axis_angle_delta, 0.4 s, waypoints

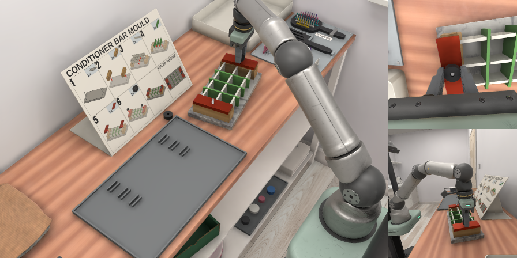R 609 -290 90, 0 0 -100, -16 99 0, 30. Camera -25 836 1062, 41 -55 -72, -80 -60 0

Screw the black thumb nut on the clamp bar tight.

position: 0.0 0.0 0.0; rotation: -0.03 -0.02 -1.00 0.8; gripper: 4.2
